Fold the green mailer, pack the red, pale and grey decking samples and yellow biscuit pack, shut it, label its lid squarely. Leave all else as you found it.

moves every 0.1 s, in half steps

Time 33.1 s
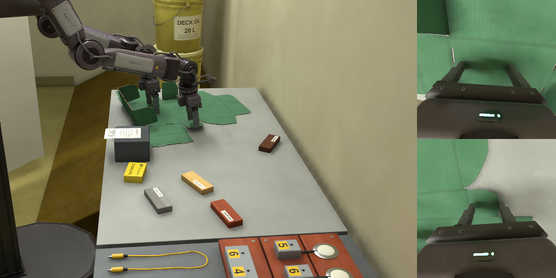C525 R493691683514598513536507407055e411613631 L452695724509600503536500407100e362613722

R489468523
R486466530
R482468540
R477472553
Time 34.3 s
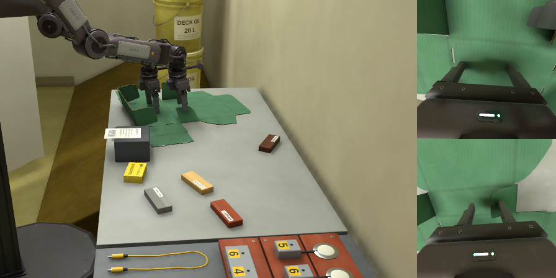C525 R482688712513598512537507407054e413608645 L452695724508600503536500407100e361613722

R493526509
R498504502
R506472489
R511448475
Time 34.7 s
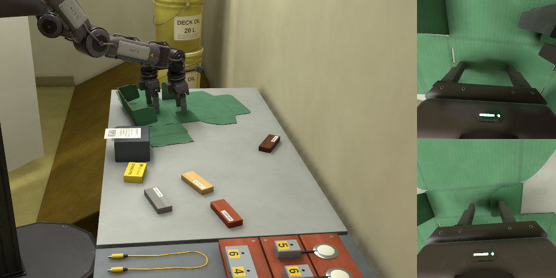C525 R481690713513598514537508407054e412608645 L452695724509600503536500407100e362613722

R516446460
R521460452498500500493
R529484451494500503500
R538504455489500507485
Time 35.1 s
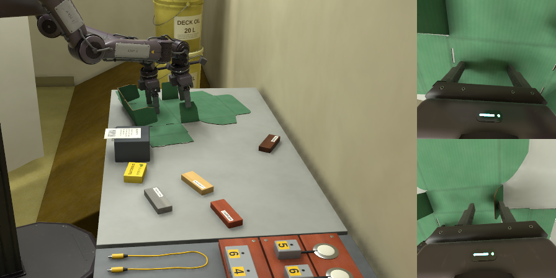C525 R486681703513598512537506407054e411611640 L452695724509600504536500407100e362613722

R542514457487500508500
R540514459487500506500
R524508473492500503500
R507502491
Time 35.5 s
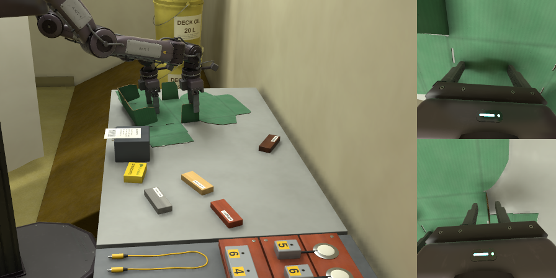C525 R493684696508600504536500407039e419607641 L452695724509600503536500407100e361613722

hold
R500500500500500500460
hold
hold
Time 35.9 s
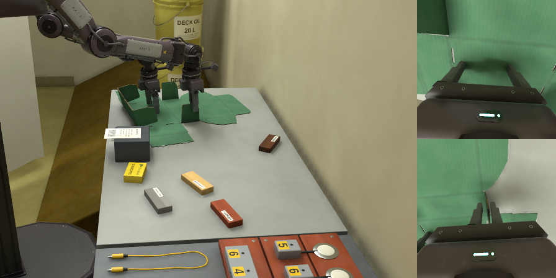C525 R493684695508600503537500407011e419606641 L452695724509600503536500407100e362613722

hold
hold
hold
R485488492
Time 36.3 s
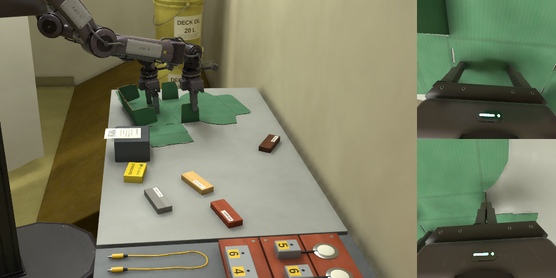C525 R493684696508600503537500407002e419606641 L452695724509600503536500407100e362613722

R468476485500500500504
R452470481
R446472479497498506504
R442480478
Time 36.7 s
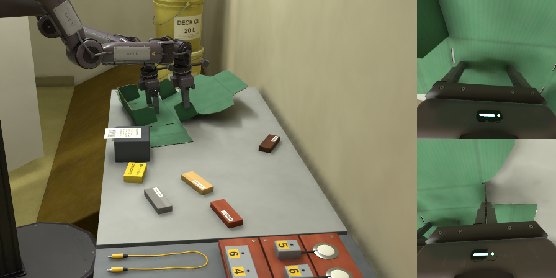C525 R485679692511599505537501407003e409614634 L452695724508600503536500407100e361613722

R440488478
R442498478
R444508478
R444518478
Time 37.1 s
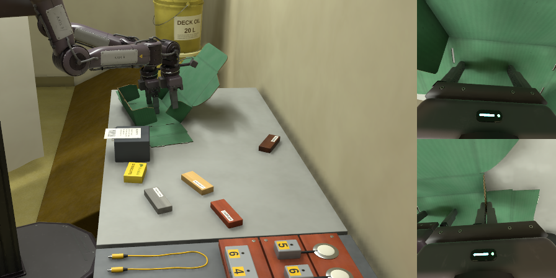C525 R474679688511599505537501407003e400617628 L452695724508600503536500407100e361613722

R446528479
R456540482
R468550485
R483562492
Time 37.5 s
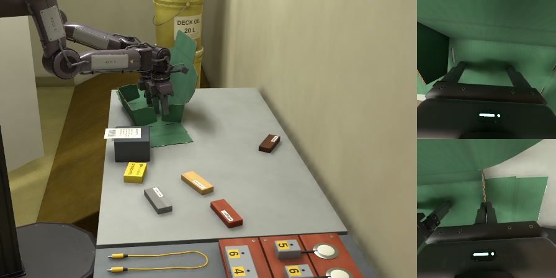C525 R467685685510599504537500407003e395619624 L452695724510599504536500407100e362612722

R498570498e520496505
R508562501
R508550499
R504544499 L488530500
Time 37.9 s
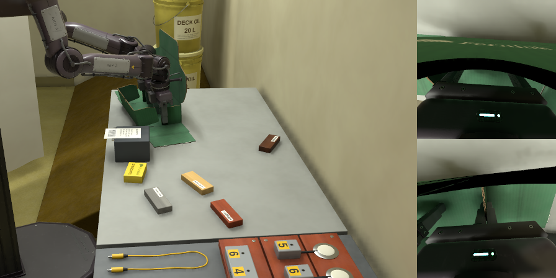C525 R467693685510599504538500407003e397618624 L452695724510599504536500407100e362612722

R501544496
R499536496
hold
hold
hold
